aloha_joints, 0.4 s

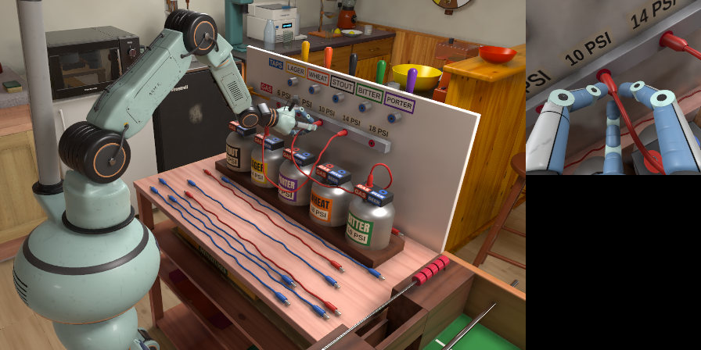R joints -11 42 100 -146 43 -57, 729 46 274, 93 -21 -31, -38 -53 -76, 17, tips 0 -17 147, 14 8 147, -15 8 147. Torso joints 311. Base. Camera -305 -945 844, 57 67 -47, 78 -63 3
[-0.192, 0.738, 1.750, -2.544, 0.759, -0.987, 0.12, 0.000, -0.017, 0.147, 0.014, 0.008, 0.147, -0.015, 0.008, 0.147, 0.311, 0.000, 0.000, 0.000]

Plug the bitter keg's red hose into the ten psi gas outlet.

[-0.191, 0.743, 1.738, -2.539, 0.752, -0.993, 0.04, 0.000, -0.015, 0.147, 0.007, 0.004, 0.147, -0.007, 0.004, 0.147, 0.311, 0.000, 0.000, 0.000]
